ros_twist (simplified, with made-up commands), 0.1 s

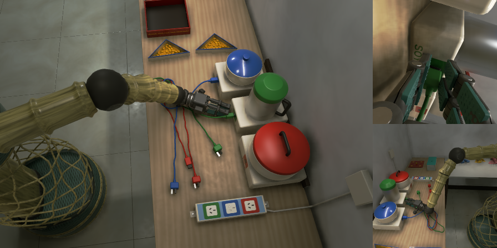R 1010 -127 52, 81 -58 -10, 7 -7 100, 23. Camera 661 -609 1092, 14 41 -90, 95 -32 1

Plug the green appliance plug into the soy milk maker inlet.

twist: {linear: {x: 0.024, y: -0.006, z: -0.004}, angular: {x: -0.04, y: 0.00, z: 0.08}}
gripper: {position: 0.000}
